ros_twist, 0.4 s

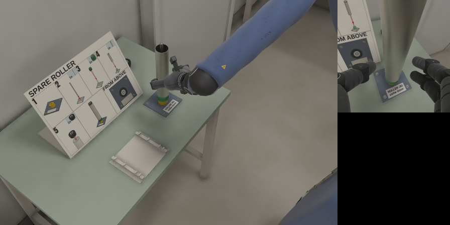R 786 182 185, 78 -9 -62, -10 -99 1, 67, tips 0 -45 176, 15 44 178, -15 44 178. Base. Camera -37 702 1170, 53 -34 -77, -54 -84 0

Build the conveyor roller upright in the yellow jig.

twist: {linear: {x: -0.070, y: -0.134, z: 0.026}, angular: {x: -0.06, y: 0.13, z: 0.22}}
gripper: {position: 0.068}
thumb: {thumb_x: 0.000, thumb_y: 0.000, thumb_z: 0.000}
index: {index_x: 0.000, index_y: 0.000, index_z: 0.000}
middle: {middle_x: 0.000, middle_y: 0.000, middle_z: 0.000}
cmd_vel: {linear: {x: 0.000, y: 0.000}, angular: {z: -0.002}}
